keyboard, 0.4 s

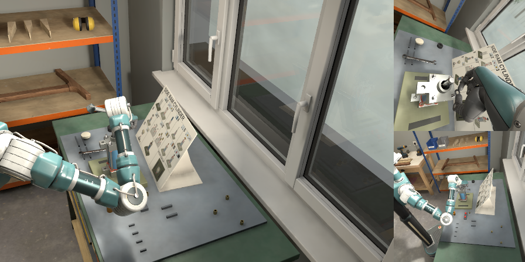R -239 909 1292, 0 100 1, 11 -1 99, 3, tips 17 34 106, 19 58 109, 6 45 63, -10 43 56, -22 41 51. Base. Camera 1920, 3 56 83, 100 -6 0

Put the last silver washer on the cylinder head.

> a1 s2 x3
